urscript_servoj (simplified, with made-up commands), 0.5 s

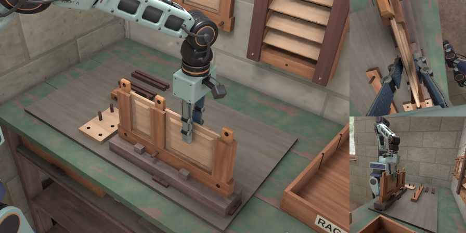R joints 84 49 32 79 -28 61 -120, 281 -531 204, -1 0 -100, -95 30 1, 27. Torso joints 440. Base. Camera -476 -742 878, 74 25 -62, 33 -94 2
servoj([1.4657, 0.8480, 0.5579, 1.3705, -0.4802, 1.0642, -2.0870])
rq_move(206)
set_torso([0.440])
set_base([0.000, 0.000, 0.0000])

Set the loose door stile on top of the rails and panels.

servoj([1.4691, 0.8010, 0.5734, 1.3432, -0.4533, 1.1334, -2.1035])
set_base([0.000, 0.000, -0.0003])
